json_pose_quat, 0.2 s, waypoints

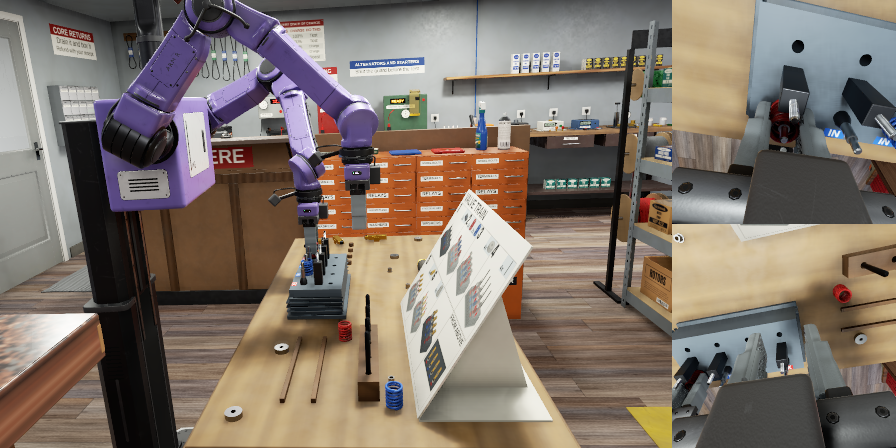R 510 -250 229, 0 0 -100, -11 -99 0, 38. L 401 -36 112, 0 0 -100, -10 -99 0, 26. Base. Camera 439 -1238 474, 2 97 -25, 100 -3 -5
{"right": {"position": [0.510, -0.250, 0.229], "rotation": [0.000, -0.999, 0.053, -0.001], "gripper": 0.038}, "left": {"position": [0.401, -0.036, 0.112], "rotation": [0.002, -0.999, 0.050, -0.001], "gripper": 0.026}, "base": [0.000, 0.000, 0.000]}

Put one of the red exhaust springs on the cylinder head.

{"left": {"position": [0.401, -0.036, 0.106], "rotation": [0.002, -0.999, 0.050, -0.002], "gripper": 0.000}}
